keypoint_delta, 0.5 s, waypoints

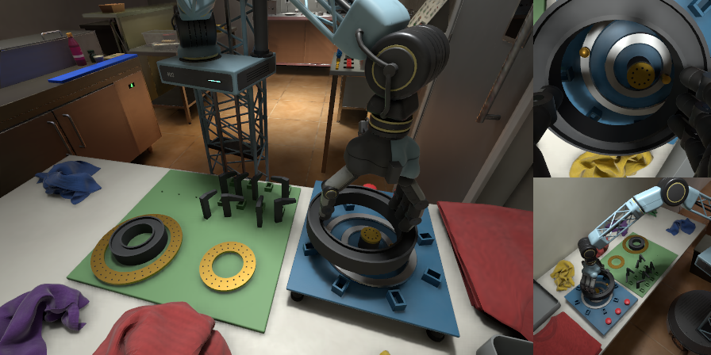R 184 367 372, 0 100 1, 100 0 -3, 126, tips 0 -77 176, 30 69 178, 0 71 178, -30 68 178. Camera 533, -2 60 80, 100 3 0

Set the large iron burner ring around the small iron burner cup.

R530517505516500498486499497t500541500i500479501m500479501r500479501
